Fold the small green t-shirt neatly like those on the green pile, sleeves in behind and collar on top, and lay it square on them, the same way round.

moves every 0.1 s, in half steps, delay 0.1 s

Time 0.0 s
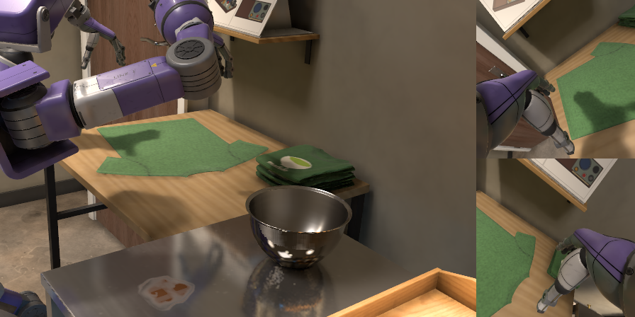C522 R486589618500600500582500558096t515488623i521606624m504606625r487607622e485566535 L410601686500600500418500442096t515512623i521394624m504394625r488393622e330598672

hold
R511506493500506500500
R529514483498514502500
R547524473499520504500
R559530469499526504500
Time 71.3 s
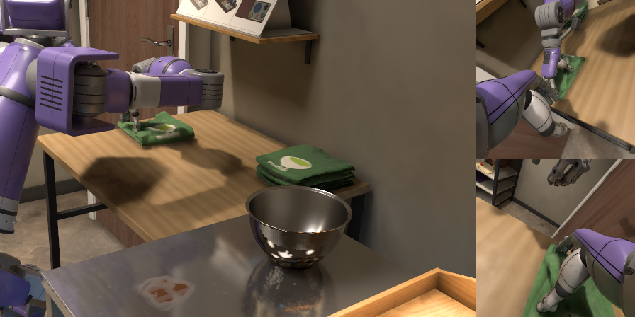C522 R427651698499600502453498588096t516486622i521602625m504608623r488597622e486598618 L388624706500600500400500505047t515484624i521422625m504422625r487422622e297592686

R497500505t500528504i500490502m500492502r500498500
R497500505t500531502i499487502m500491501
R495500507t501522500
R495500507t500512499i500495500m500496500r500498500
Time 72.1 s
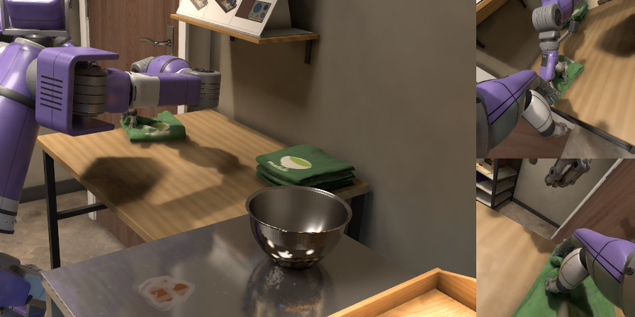C522 R426651701499600502453498588046t516523624i520579626m504588625r488589622e485598620 L388624706500600500400500505047t515484624i521422625m504422625r487422622e297592686

Rt500499500i500498500
Rt500499500
Rm500498500r500497500
Rr500498500
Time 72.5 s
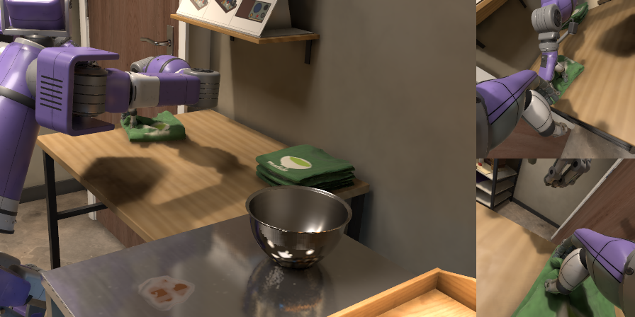C522 R426651702499600502453498588045t516520624i520577625m504582625r488576622e484598621 L388624706500600500400500505047t515484624i521422625m504422625r487422622e297592686

Rr500498500
hold
R500498500
R500488500498500498500t500499501m500499500
R500476500t500498501m500497500r500502500
R498466502498500498500t500497501m500496500r500503500e499474504
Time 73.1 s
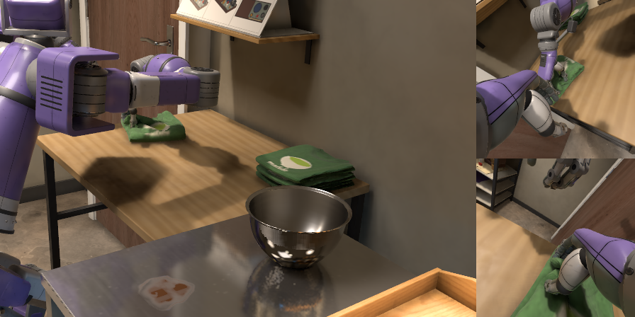C522 R426649702500600501453499588045t515519624i520577625m504581625r488574622e484598621 L388624706500600500400500505047t515484624i521422625m504422625r487422622e297592686

R500464502t500498500r500503500e499472504
R507462505500500498500
R516458507502500498500
R527458510503500495500
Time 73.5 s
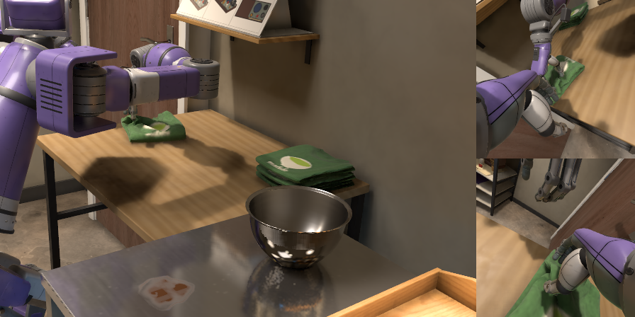C522 R426642702501600501453500588046t515517625i520577625m504577625r488577622e484593622 L388624706500600500400500505047t515484624i521422625m504422625r487422622e297592686

R532460513
R534470513503500495500
R534476513503500495500
R536478516503500495500
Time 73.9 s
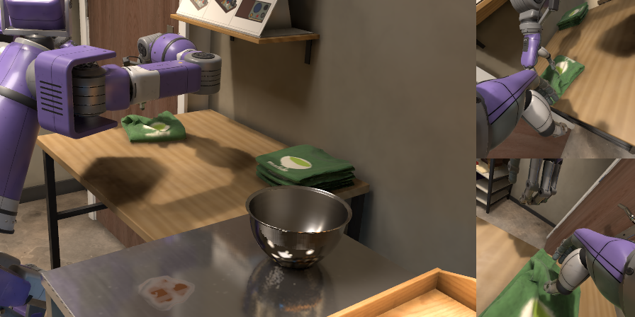C522 R433634705504600503453499588046t515516624i520577625m504577625r488577622e485589621 L388624706500600500400500505047t515484624i521422625m504422625r487422622e297592686

R538482516503500495500
R540488516505500495500
R540492516505500495500e503492497
R527496510
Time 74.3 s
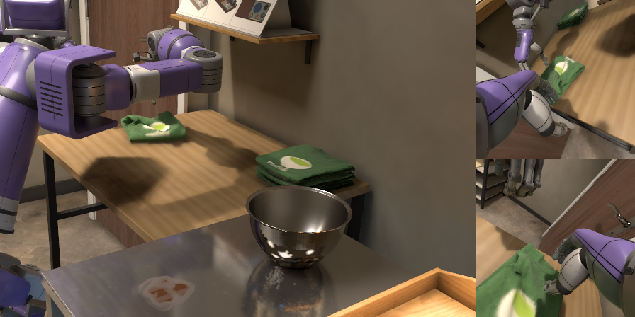C522 R442630708507600506453498588046t515516624i520577625m504577625r488577622e486588620 L388624706500600500400500505047t515484624i521422625m504422625r487422622e297592686

hold
hold
hold
R499504494500502500500t500506500i501494500m500494500r500494500 L507504505499506496500t500494500i500504500m500505500r500505500
R497506486498504500500t500511500i501489500m500489500r500489500 L516508507496514493500e510500508
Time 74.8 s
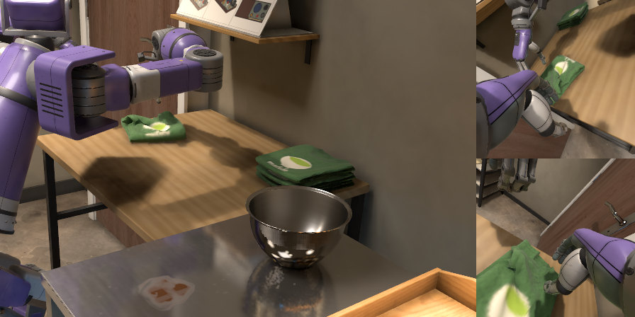C522 R444630709508599506453498588046t515516624i520577625m504577625r488577622e486587620 L388624706500600500400500505047t515484624i521422625m504422625r487422622e297592686

R496506480498504502500t500506499i500497499m500498499r500494500 L522510507496518493500t500494500i500504500m500505500r500505500
R493506477498504502500t500501500i500499500m500499500r500499500 L525510509496520491500t500496500i500504500m500505500r500505500
R494508473498506502500t500503500i500497500m500497500r500498500 L527514510495524489500t500497500i500504500
R492508471498506502500t500505499i500496500m500497500 L532514513495526489500i500501500m500501500
